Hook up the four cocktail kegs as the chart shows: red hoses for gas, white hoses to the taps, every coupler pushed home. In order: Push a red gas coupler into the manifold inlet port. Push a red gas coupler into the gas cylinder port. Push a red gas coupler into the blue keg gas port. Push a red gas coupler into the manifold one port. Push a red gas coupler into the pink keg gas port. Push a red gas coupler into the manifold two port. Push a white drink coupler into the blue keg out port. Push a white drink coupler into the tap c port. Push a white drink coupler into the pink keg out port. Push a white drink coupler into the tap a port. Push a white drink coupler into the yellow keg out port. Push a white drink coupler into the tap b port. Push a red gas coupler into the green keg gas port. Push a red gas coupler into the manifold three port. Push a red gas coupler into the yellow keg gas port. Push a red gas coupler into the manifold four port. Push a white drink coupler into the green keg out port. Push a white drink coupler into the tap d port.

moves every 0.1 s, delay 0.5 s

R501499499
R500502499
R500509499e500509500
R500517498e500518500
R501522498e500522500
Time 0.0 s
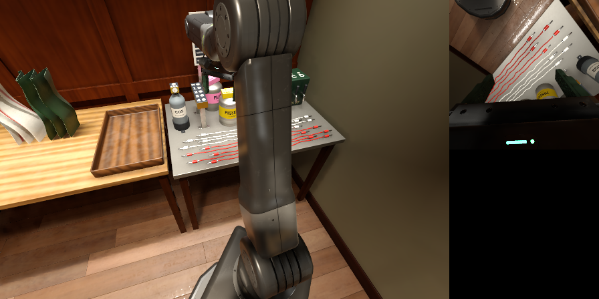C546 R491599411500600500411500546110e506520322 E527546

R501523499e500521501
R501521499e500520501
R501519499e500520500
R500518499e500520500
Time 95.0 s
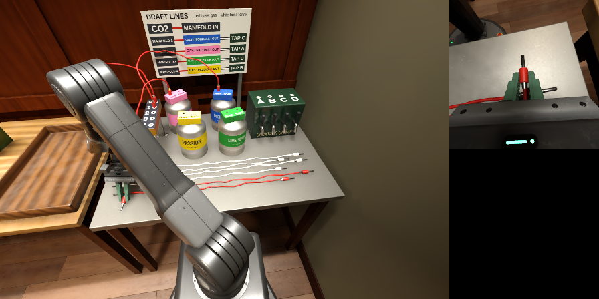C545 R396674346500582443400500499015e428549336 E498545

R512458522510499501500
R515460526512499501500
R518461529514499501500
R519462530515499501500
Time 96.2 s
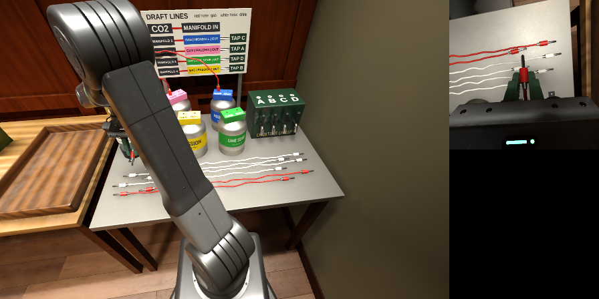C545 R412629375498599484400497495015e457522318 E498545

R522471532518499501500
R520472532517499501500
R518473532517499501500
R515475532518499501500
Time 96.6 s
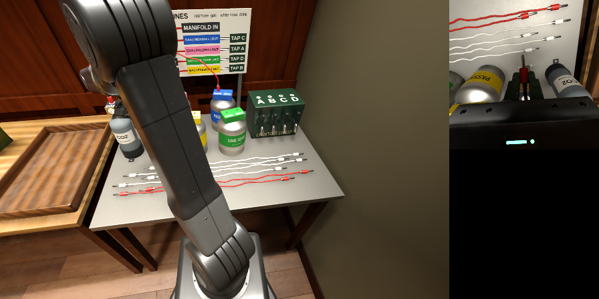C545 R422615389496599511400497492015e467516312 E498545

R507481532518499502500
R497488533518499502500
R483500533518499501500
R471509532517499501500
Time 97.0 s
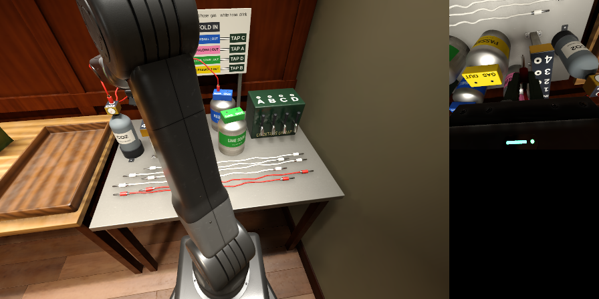C545 R430603404494593536401498490015e474514307 E498545

R467517526515499501500
R470523519512499501500
R478525511
R487524505502499501500
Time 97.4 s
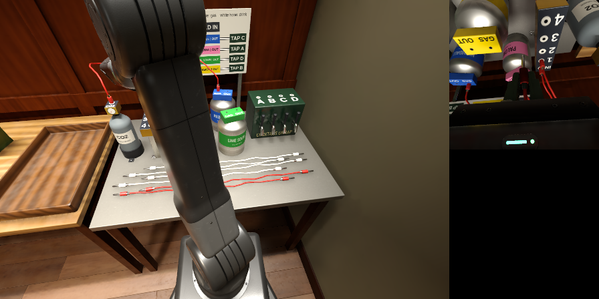C545 R429598419492580559401499488015e473514310 E498545

R495514502
R500504500
hold
hold
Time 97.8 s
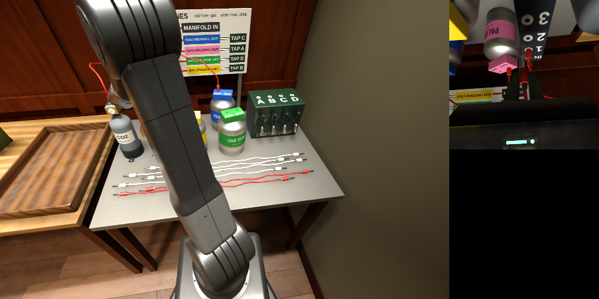C545 R417607428491569572401501487015e464520319 E498545

hold
hold
hold
hold
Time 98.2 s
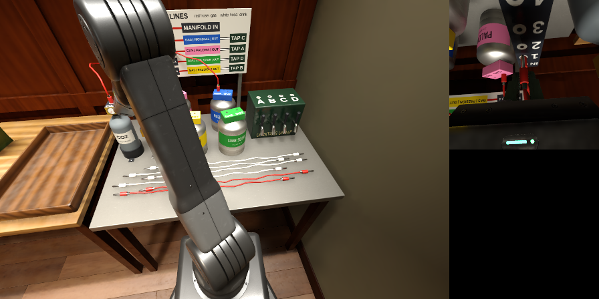C545 R415610429490569572401500486015e462521322 E498545

hold
hold
R501500499
R501504497
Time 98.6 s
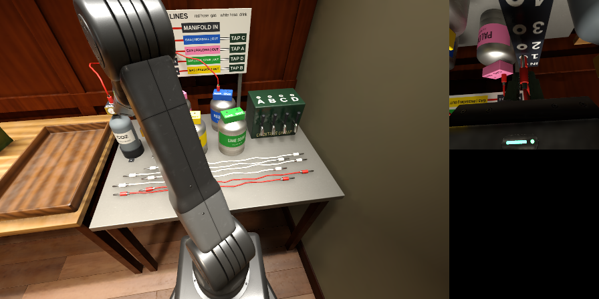C545 R415610429490569572401500486015e462521322 E498545

R501508496
R501508497
R502507498
R501507499498500501500
R501507500497500501500
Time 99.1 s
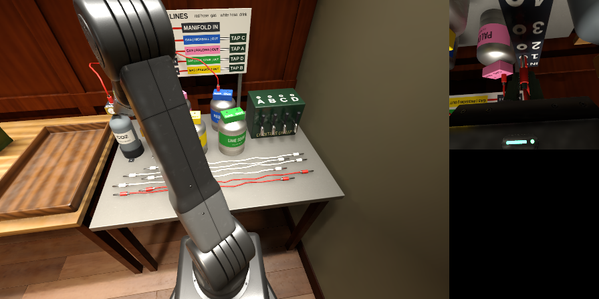C545 R415611429490569572401500486015e462521322 E498545

R501505500
hold
hold
R501499499500500499500
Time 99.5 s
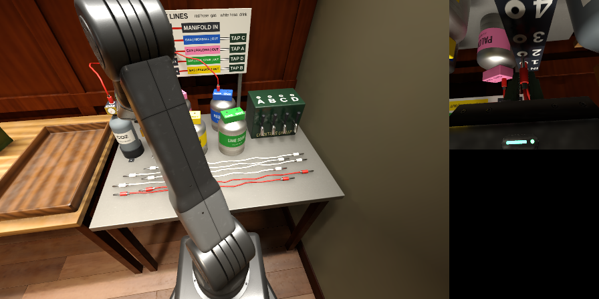C545 R416615428490569572401500486015e461522323 E498545

R501493499501500500500
R501488499502500500500
R501488499501500500500
R500492499
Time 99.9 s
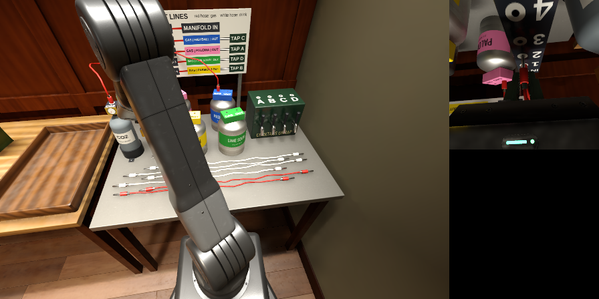C545 R415615428490570571401499486015e461522324 E498545

hold
hold
hold
hold
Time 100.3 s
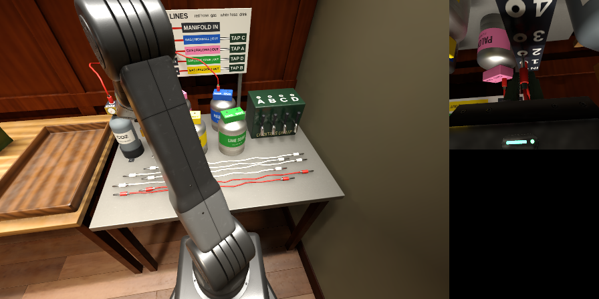C545 R416612428490569572401500486015e462521322 E498545

R502503500
R502507501
R501508501
R501506500
R501506500499500500500
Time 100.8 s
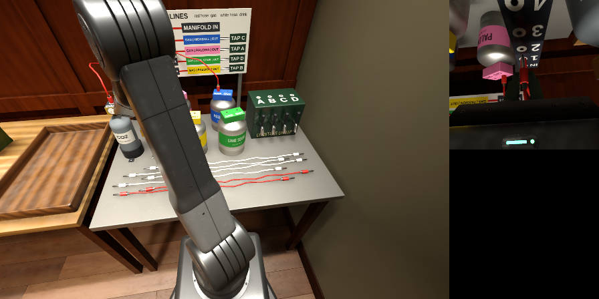C545 R415611428490569572401500486015e462521321 E498545

R501507500
R500505500499500500500
hold
hold
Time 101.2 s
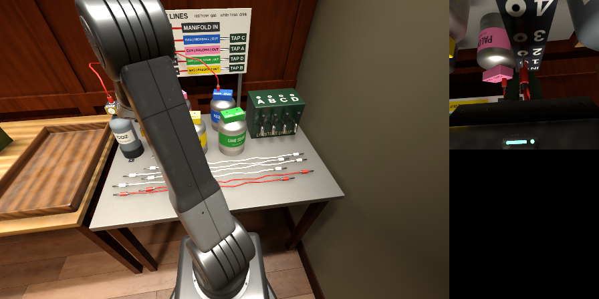C545 R416614428490569572401500486015e461522323 E498545

hold
hold
hold
R501505499
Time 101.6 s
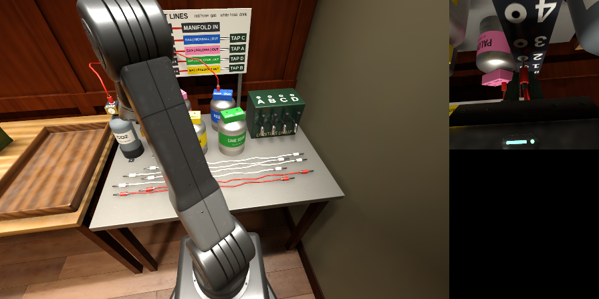C545 R415617429490570571401500486015e460523325 E498545

R501513499
R501517499
R502521499
R502524499
R501520499
hold
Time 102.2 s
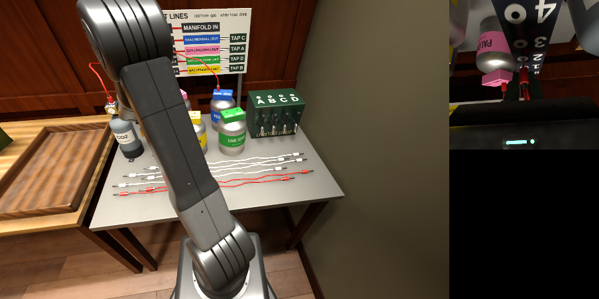C545 R415618429490570571401500486015e460523326 E498545

R501509498
hold
hold
hold
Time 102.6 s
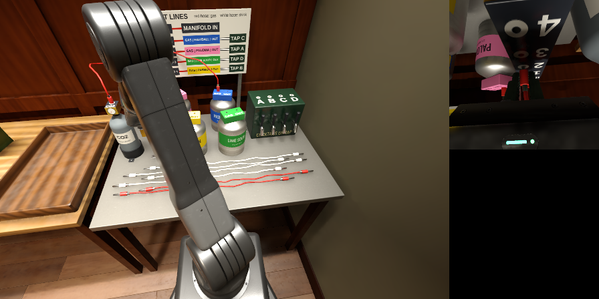C545 R415623429490569572401500486015e459525329 E498545

hold
hold
R501506498
R501503499
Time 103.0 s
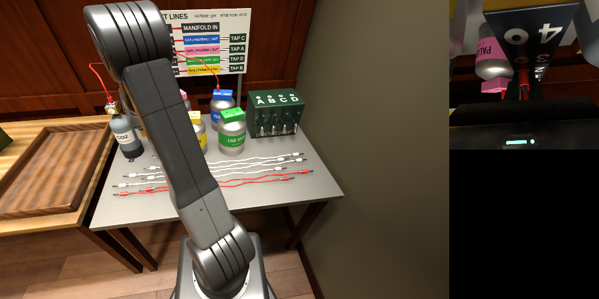C545 R415623429490569572401500486015e459525329 E498545

R501501499
R501499498
hold
hold
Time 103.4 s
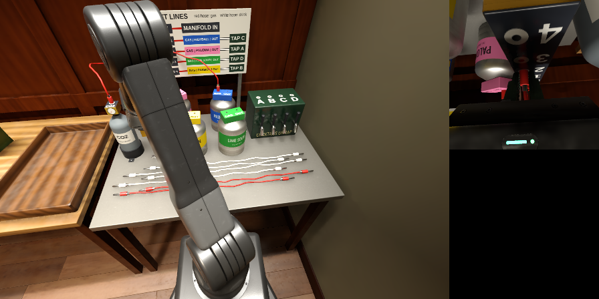C545 R415623429490569572401500487015e459525329 E498545

R501499498499500500511
hold
R501499498500500500500
hold
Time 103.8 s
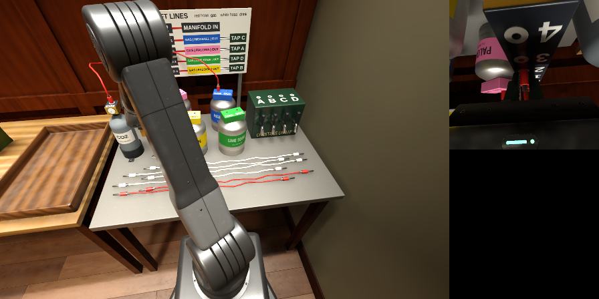C545 R415623429490570571401500486015e459525328 E498545

hold
hold
hold
hold
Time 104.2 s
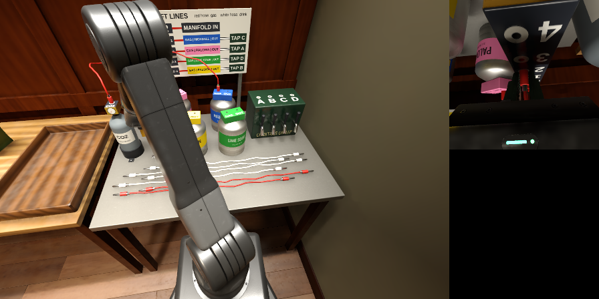C545 R415623429490570571401500486025e459525328 E498545

R502492492
R504484484
R505477474
R505475467498502502500
R505480468494506505500
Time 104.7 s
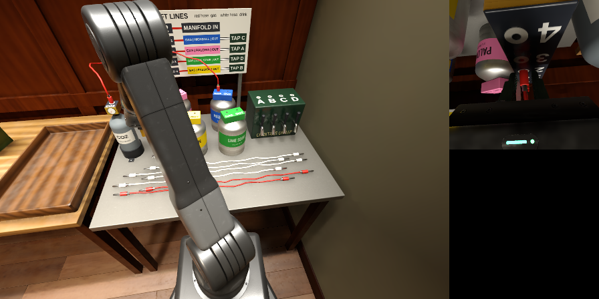C545 R415623429490570571401500486026e459525328 E498545

R504489474491509508500
R503496479490511510500
R503500481490512510500
R503504482490511510500
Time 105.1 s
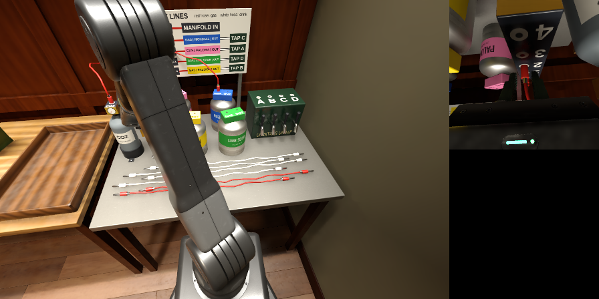C545 R417616421490570571401499487026e464519317 E498545

R502506482490511510500
R502507483490511510500
R502508485489511510500
R502510486489511510500
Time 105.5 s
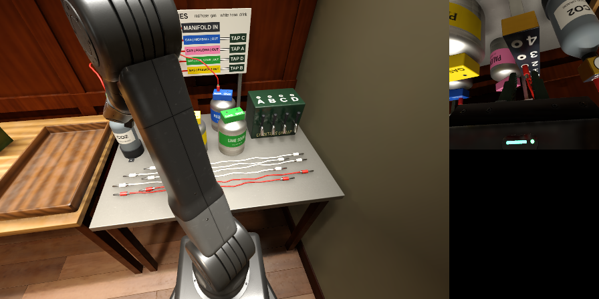C545 R418612410490577563401486502026e467516310 E498545

R502511486490511510500
R502510486490511510500
R502510487490511509500
R502511487490511509500
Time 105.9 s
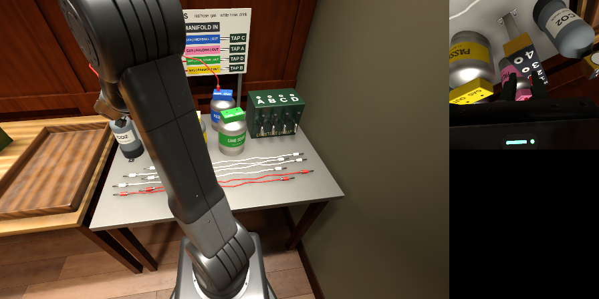C545 R419615402487584552406472522026e469515308 E498545

R502513487490511510500
R502513488490511510500
R502513489490511510500
R502513490490511510500
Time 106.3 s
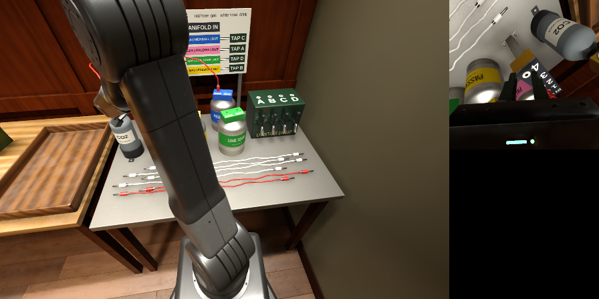C545 R419619396482589541417464542026e469515308 E498545

R502514491490511510500
R502514491490511510500
R502515492490511510500
R502515492490511510500
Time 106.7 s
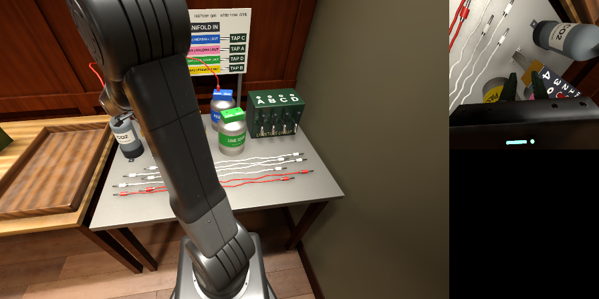C545 R420625391474592531432460561026e470515309 E498545

R501515492490510510500
R501515491490511510500
R501516491490511510500
R501515492490511510500
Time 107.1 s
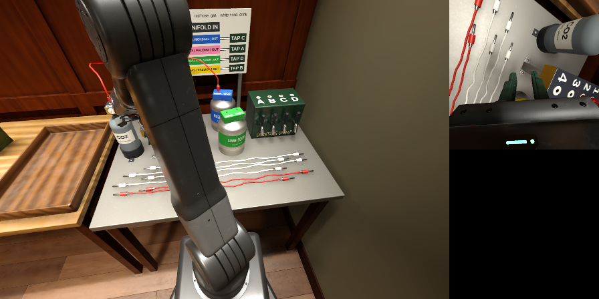C545 R420632387465591522450462577026e470516313 E498545

R501516493490511510500
R500517495490510510500
R501517498490510510500
R502517502490511510500
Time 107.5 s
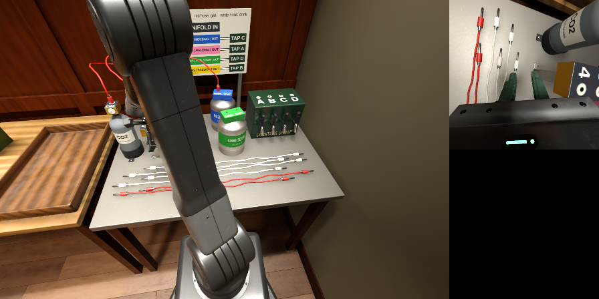C545 R420639384454588515470468590026e470517318 E498545

R501518505490511510500
R500520508490511510500
R499522509491510510500
R496525509494507507500
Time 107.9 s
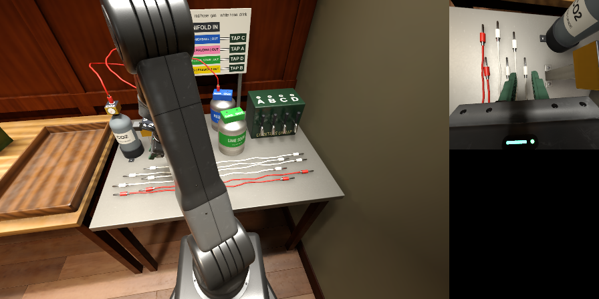C545 R420647381443582511489480597026e469521326 E498545

R493525507497504504500
R494516503
hold
R501499499500500500500
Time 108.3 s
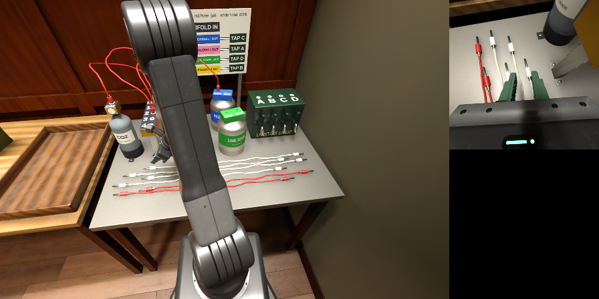C545 R420655384433574510508495600026e469528340 E498545

hold
hold
hold
hold
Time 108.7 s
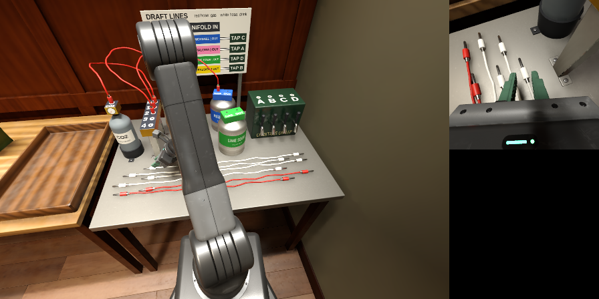C545 R418664387430571510514500599026e467534347 E498545

R500499499
hold
R500499499
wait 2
R494508500500502500500
R489516500500503500500
R489517500500503500500
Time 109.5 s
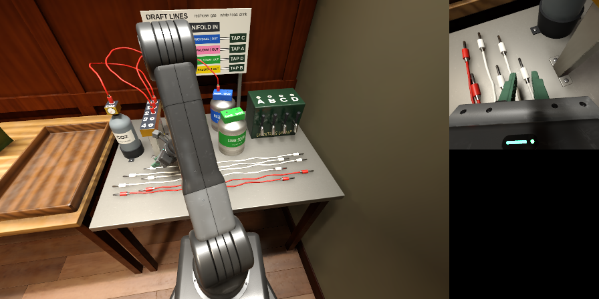C545 R418664387430571510514500599026e467534348 E498545

R493514500
R496511499500501500500
R498509500
hold
hold
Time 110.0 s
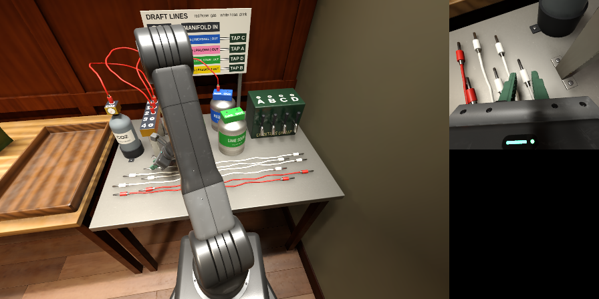C545 R414670387430571512517500599026e464538351 E498545

R500499499500501501474
hold
R501500499500500500500
hold
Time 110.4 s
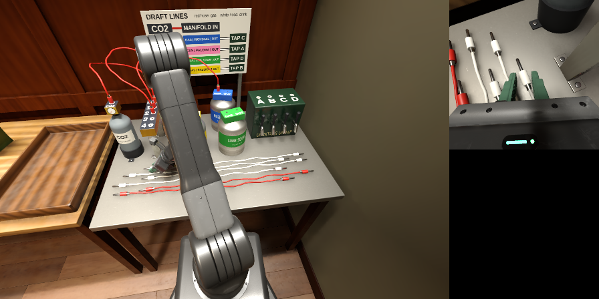C545 R412674387431571513518500598026e462541354 E498545

hold
hold
hold
hold
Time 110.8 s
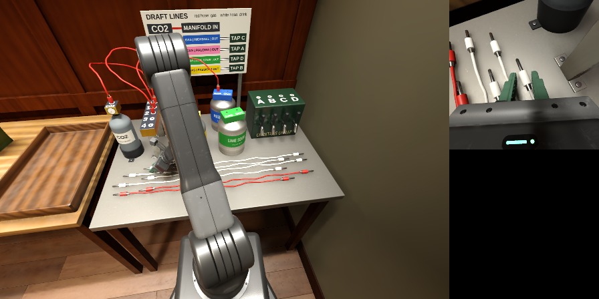C545 R412674387430570513519500598021e462542354 E498545

R502485499
R504468500
R507456500
R511452500
R514450501501499498500
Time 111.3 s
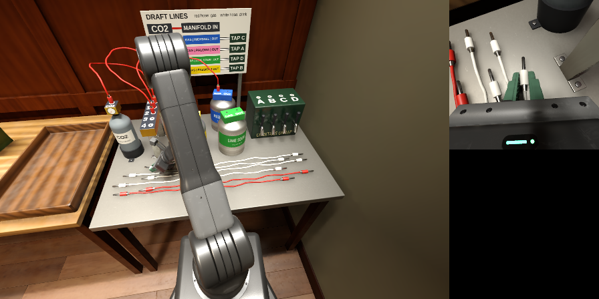C545 R412674387430570513519500598015e462542354 E498545

R517450502502497497500
R519451503503497496500
R521452504503497495500
R522452504503496494500
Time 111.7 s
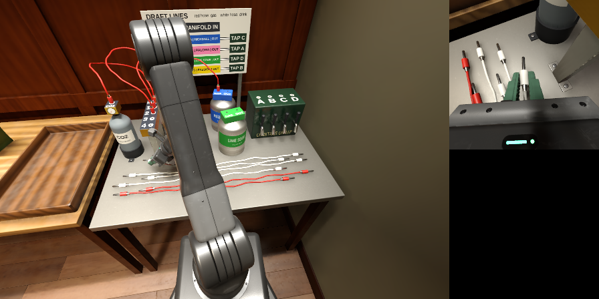C545 R415657388430571513519500598015e468530341 E498545

R524453504503496494500
R526455505503495494500
R529456506503495494500
R532459507504495493500
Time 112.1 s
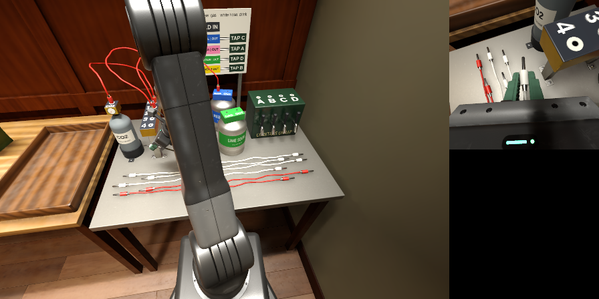C545 R424635389434574513514496599015e476518324 E498545

R535462508504495492500
R540468510505494491500
R545475512506492490500
R549484515506492489500
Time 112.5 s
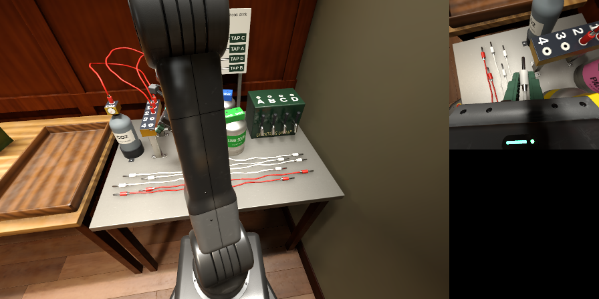C545 R435615392440579512507490599015e483513310 E498545

R551493516506492488500
R552499517506491488500
R553502517507491487500
R553503517507491487500
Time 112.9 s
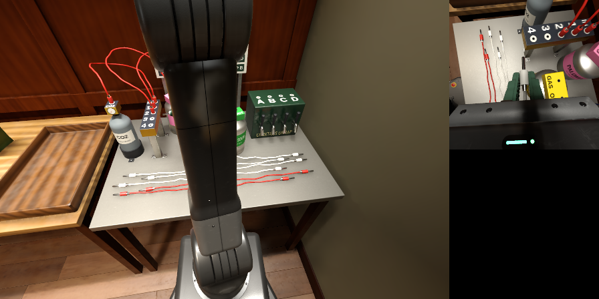C545 R453600396450586513495482598015e488511303 E498545

R553502517507491487500
R553502518507491487500
R553501518507491487500
R553502517507490487500
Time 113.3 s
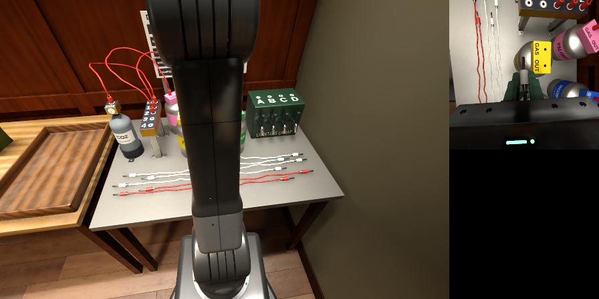C545 R476599403464592516479475595015e490512306 E498545

R553503518507490486500
R551504519508490486500
R548505521508490486500
R541505523508490486500
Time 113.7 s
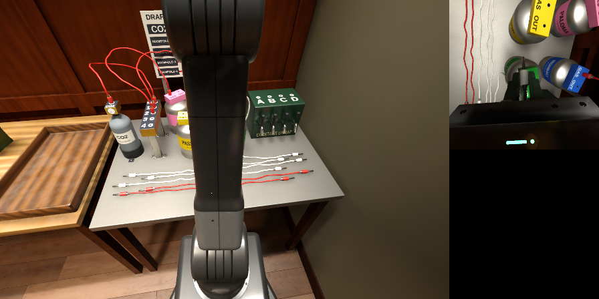C545 R499599411480595522462471588015e493513312 E498545

R531504526508490486500
R516502531508490486500
R502500536508490486500
R488499540508490486500
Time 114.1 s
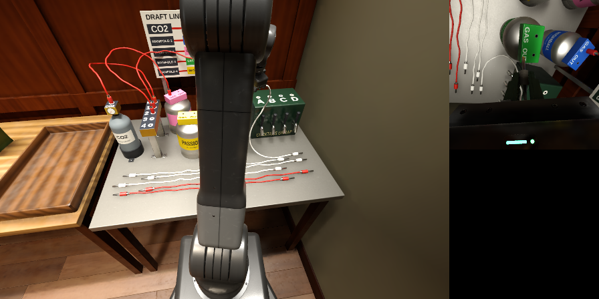C545 R519600418493595530446471579015e496514316 E498545

R477498542508490486500
R469497542508491487500
R465498541508491488500
R462499539508491488500
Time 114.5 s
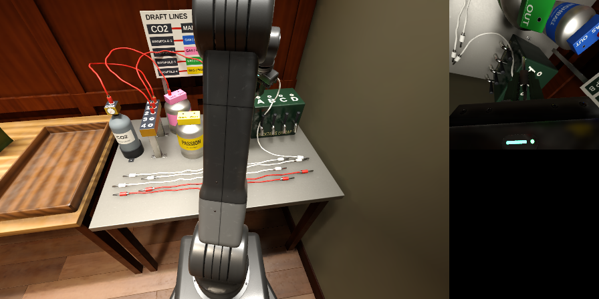C545 R530601433509591541427477565015e498518325 E498545

R461501536507491488500
R463506533507490487500
R467511528507491488500
R476517519505494493500
